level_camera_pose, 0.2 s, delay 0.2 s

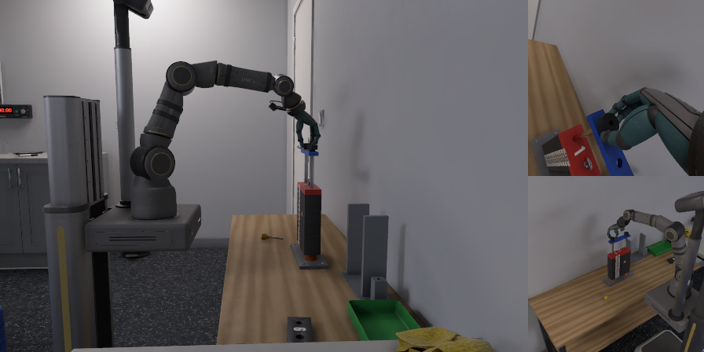R 146 61 1362, 1 100 1, 88 -1 48, 24, tips 13 20 104, 20 58 105, 4 55 105. Base. Camera 438, 0 13 99, 100 0 0
R536515590501600501588499548024t500500500i500500500m500500500 B500500500

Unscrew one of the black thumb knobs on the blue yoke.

R537515590501600501588499548031t500497500i500504500m500504500
